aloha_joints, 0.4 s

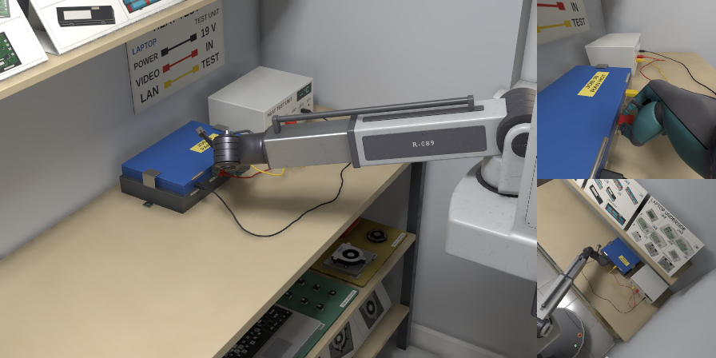R joints -20 79 174 -53 -72 145, 776 101 73, 64 -6 -77, -11 -99 -1, 0, tips 8 35 120, 16 64 122, 7 33 70, -8 29 64, -17 31 57. Torso joints 692. Base. Camera -300 1497 1074, 47 -72 -51, -84 -54 -2
[-0.356, 1.378, 0.174, -0.924, -1.261, 2.529, 0.00, 0.008, 0.035, 0.120, 0.016, 0.064, 0.122, 0.007, 0.033, 0.070, -0.008, 0.029, 0.064, -0.017, 0.031, 0.057, 0.692, 0.000, 0.000, 0.000]

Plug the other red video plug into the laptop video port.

[-0.339, 1.372, 0.164, -0.898, -1.168, 2.558, 0.00, 0.020, 0.071, 0.100, 0.025, 0.019, 0.099, 0.007, 0.033, 0.070, -0.008, 0.029, 0.063, -0.017, 0.031, 0.057, 0.692, 0.000, 0.000, 0.000]
